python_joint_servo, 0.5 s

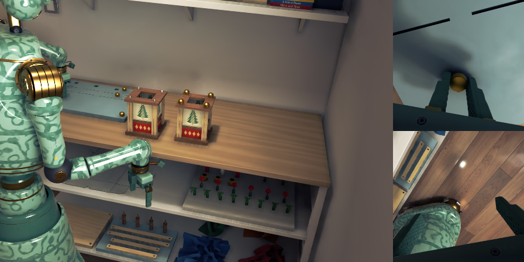R joints 6 -1 11 102 136 123 126, 371 -297 681, 0 0 -100, 0 -100 0, 110. L joints 94 85 -115 101 103 -72 49, 373 502 817, 0 0 -100, 20 -98 0, 25. Torso joints 305. Base. Camera -242 -1365 1625, 56 68 -47, 79 -61 6
right.servo_j([0.102, -0.024, 0.197, 1.781, 2.381, 2.150, 2.195])
right.gripper.move(0.110)
left.servo_j([1.644, 1.484, -2.014, 1.762, 1.802, -1.250, 0.862])
left.gripper.move(0.025)
torso.move(0.305)
base.move(0.000, 0.000, 0.000)

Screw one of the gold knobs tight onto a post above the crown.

left.servo_j([1.661, 1.497, -1.997, 1.781, 1.818, -1.292, 0.883])
left.gripper.move(0.017)
